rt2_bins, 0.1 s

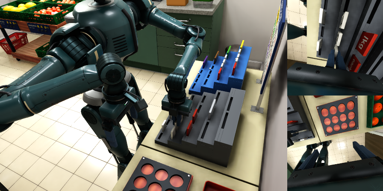R 299 -348 283, 0 0 -100, 0 -100 0, 110. L 372 -98 89, 0 -1 -100, 100 0 0, 7. Base. Camera 589 -691 756, -41 66 -63, 89 45 -10

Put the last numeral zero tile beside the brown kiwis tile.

0 128 128 128 128 128 128 0 128 129 143 128 128 128 255 128 128 128
